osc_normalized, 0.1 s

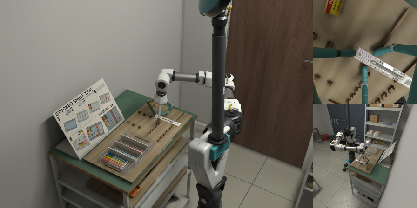R 593 -304 9, 10 1 -99, -99 -13 -11, 43, tips 0 -28 168, 24 14 167, -24 14 168. Base. Camera -609 1147 1491, 52 -62 -59, -77 -64 0

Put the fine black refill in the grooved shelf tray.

[0.000, 0.000, 0.000, 0.000, 0.000, 0.000, 0.61, 0.000, 0.013, 0.000, -0.013, -0.006, 0.000, 0.013, -0.006, 0.000, 0.000, 0.000, 0.000]
